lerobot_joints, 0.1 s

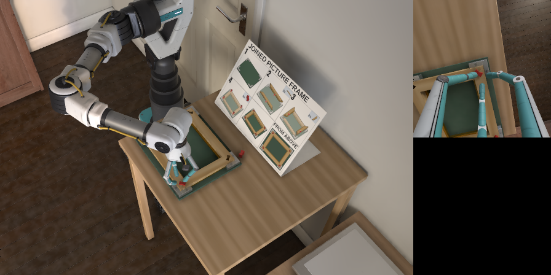R joints 111 51 -104 88 -84 88 -13, 593 -264 910, 3 -4 -100, -66 -75 1, 25, tips 0 -21 201, 16 9 200, -15 9 200. Torso joints 267. Base. Camera 1371 -647 2322, -50 32 -81, 53 85 1
{"j1.pos": 110.9, "j2.pos": 51.3, "j3.pos": -103.5, "j4.pos": 88.3, "j5.pos": -84.2, "j6.pos": 88.2, "j7.pos": -13.1, "grip.pos": 14, "thumb_x.pos": 0.0, "thumb_y.pos": -20.6, "thumb_z.pos": 200.9, "index_x.pos": 15.8, "index_y.pos": 9.0, "index_z.pos": 199.8, "middle_x.pos": -15.5, "middle_y.pos": 9.0, "middle_z.pos": 199.5, "t1.pos": 266.5, "forward.pos": 0.0, "left.pos": 0.0, "turn_left.pos": 0.0}

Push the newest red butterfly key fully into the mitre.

{"j1.pos": 115.1, "j2.pos": 53.6, "j3.pos": -103.0, "j4.pos": 103.7, "j5.pos": -93.6, "j6.pos": 80.4, "j7.pos": -10.4, "grip.pos": 14, "thumb_x.pos": 0.0, "thumb_y.pos": -19.1, "thumb_z.pos": 199.8, "index_x.pos": 15.9, "index_y.pos": 9.0, "index_z.pos": 199.7, "middle_x.pos": -15.0, "middle_y.pos": 8.9, "middle_z.pos": 199.5, "t1.pos": 264.7, "forward.pos": 0.1, "left.pos": 0.1, "turn_left.pos": 0.0}
